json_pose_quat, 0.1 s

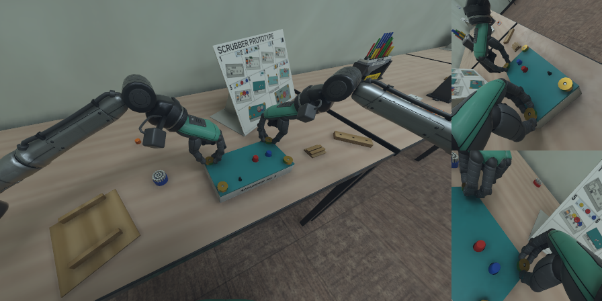R 598 -136 55, 0 0 -100, 67 75 1, 15, tips 10 31 124, 25 60 125, 6 62 125, -10 40 59, -21 40 54. L 514 46 56, 0 0 -100, -29 96 0, 16, tips 16 -31 124, 24 -62 125, 5 -62 125, -10 -40 59, -21 -40 54. Base. Head 0 26. Camera 243 0 370, 69 0 -72, 0 -100 0
{"right": {"position": [0.598, -0.136, 0.055], "rotation": [0.001, 0.357, 0.934, 0.003], "gripper": 0.015, "thumb": [0.010, 0.031, 0.124], "index": [0.025, 0.060, 0.125], "middle": [0.006, 0.062, 0.125], "ring": [-0.010, 0.040, 0.059], "little": [-0.021, 0.040, 0.054]}, "left": {"position": [0.514, 0.046, 0.056], "rotation": [0.000, -0.149, 0.989, -0.002], "gripper": 0.016, "thumb": [0.016, -0.031, 0.124], "index": [0.024, -0.062, 0.125], "middle": [0.005, -0.062, 0.125], "ring": [-0.010, -0.040, 0.059], "little": [-0.021, -0.040, 0.054]}, "base": [0.000, 0.000, 0.000], "head": [0.000, 0.448]}

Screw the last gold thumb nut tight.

{"right": {"position": [0.598, -0.137, 0.051], "rotation": [0.000, 0.357, 0.934, 0.000], "gripper": 0.000, "thumb": [0.021, 0.059, 0.113], "index": [0.022, 0.046, 0.120], "middle": [0.005, 0.049, 0.119], "ring": [-0.010, 0.041, 0.057], "little": [-0.021, 0.040, 0.052]}, "left": {"position": [0.514, 0.046, 0.052], "rotation": [-0.003, -0.147, 0.989, 0.000], "gripper": 0.001, "thumb": [0.018, -0.057, 0.113], "index": [0.022, -0.049, 0.120], "middle": [0.005, -0.050, 0.119], "ring": [-0.010, -0.041, 0.057], "little": [-0.021, -0.040, 0.052]}}
